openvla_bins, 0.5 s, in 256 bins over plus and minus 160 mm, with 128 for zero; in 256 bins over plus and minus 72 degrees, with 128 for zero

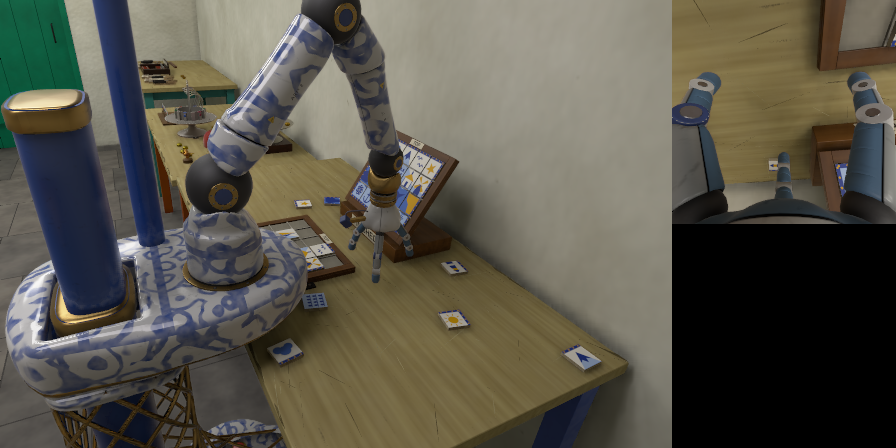R 104 80 1052, -1 87 49, 18 -48 86, 142, tips 0 -82 146, 71 41 147, -71 41 147. Base. Camera 626, 4 -88 -47

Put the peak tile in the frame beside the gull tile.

198 160 73 127 131 132 255 128 128 128 128 128 128 128 128 128 128 128 128
